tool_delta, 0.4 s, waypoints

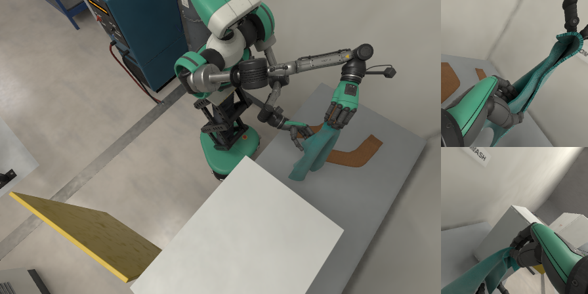R 366 651 361, -14 91 -39, -30 -42 -86, 0, tips 14 45 122, 19 58 125, 4 56 125, -12 52 122, -27 54 110. L 323 838 366, 35 28 -89, -93 0 -37, 37, tips 14 -21 124, 21 -72 125, 4 -73 125, -12 -73 122, -28 -75 109. Base. Camera 1993, -5 91 40, 100 5 0

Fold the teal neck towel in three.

R500500500500501500500t507535477i501476489m501488494 L500500500500500500499t500500500i500501500m500500499r500501500l500500500 B500500500
